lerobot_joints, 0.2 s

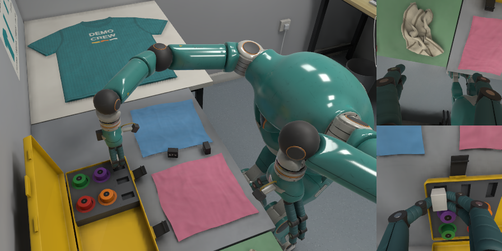R joints 123 50 -76 64 -85 93 139, 658 -152 853, 5 0 -100, 12 99 1, 23, tips 0 -20 145, 12 19 146, -12 20 146. L joints 149 98 -83 112 -60 109 -39, 415 312 1012, 0 0 -100, 0 -100 0, 126, tips 0 75 145, 12 -74 147, -12 -74 147. Torso joints 311. Base. Camera 790 581 1689, -34 -63 -70, -88 48 0
{"right_j1.pos": 123.3, "right_j2.pos": 50.1, "right_j3.pos": -75.8, "right_j4.pos": 64.3, "right_j5.pos": -85.4, "right_j6.pos": 93.0, "right_j7.pos": 138.8, "right_grip.pos": 18, "right_thumb_x.pos": 0.0, "right_thumb_y.pos": -20.2, "right_thumb_z.pos": 144.7, "right_index_x.pos": 11.5, "right_index_y.pos": 19.2, "right_index_z.pos": 146.2, "right_middle_x.pos": -11.5, "right_middle_y.pos": 20.4, "right_middle_z.pos": 145.9, "left_j1.pos": 149.1, "left_j2.pos": 97.6, "left_j3.pos": -83.4, "left_j4.pos": 112.1, "left_j5.pos": -60.2, "left_j6.pos": 108.5, "left_j7.pos": -39.5, "left_grip.pos": 100, "left_thumb_x.pos": 0.0, "left_thumb_y.pos": 75.1, "left_thumb_z.pos": 145.4, "left_index_x.pos": 11.5, "left_index_y.pos": -74.0, "left_index_z.pos": 146.6, "left_middle_x.pos": -11.5, "left_middle_y.pos": -74.0, "left_middle_z.pos": 146.6, "t1.pos": 310.8, "forward.pos": 0.0, "left.pos": 0.0, "turn_left.pos": 0.0}

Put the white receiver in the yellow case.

{"right_j1.pos": 123.1, "right_j2.pos": 49.8, "right_j3.pos": -75.8, "right_j4.pos": 64.1, "right_j5.pos": -85.3, "right_j6.pos": 92.9, "right_j7.pos": 139.3, "right_grip.pos": 7, "right_thumb_x.pos": 0.0, "right_thumb_y.pos": -6.2, "right_thumb_z.pos": 139.4, "right_index_x.pos": 11.5, "right_index_y.pos": 8.0, "right_index_z.pos": 142.6, "right_middle_x.pos": -11.5, "right_middle_y.pos": 10.1, "right_middle_z.pos": 142.5, "left_j1.pos": 149.1, "left_j2.pos": 97.6, "left_j3.pos": -83.4, "left_j4.pos": 112.1, "left_j5.pos": -60.2, "left_j6.pos": 108.5, "left_j7.pos": -39.5, "left_grip.pos": 100, "left_thumb_x.pos": 0.0, "left_thumb_y.pos": 75.1, "left_thumb_z.pos": 145.4, "left_index_x.pos": 11.5, "left_index_y.pos": -74.0, "left_index_z.pos": 146.6, "left_middle_x.pos": -11.5, "left_middle_y.pos": -74.0, "left_middle_z.pos": 146.6, "t1.pos": 310.8, "forward.pos": 0.0, "left.pos": 0.0, "turn_left.pos": 0.0}
